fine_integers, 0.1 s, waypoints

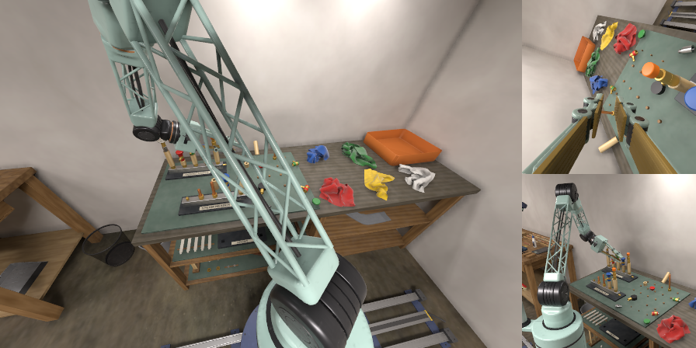R 644 -259 315, -31 -82 -48, -3 51 -86, 23. Base. Head -45 41. Camera 39 150 766, 53 -53 -66, -71 -70 0
64448,-25906,31493,-1927,-24672,14143,2337,0,0,0,-7923,7227

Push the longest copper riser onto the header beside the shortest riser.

64444,-25807,31480,-1578,-24633,14256,2337,22,19,5,-7754,7205
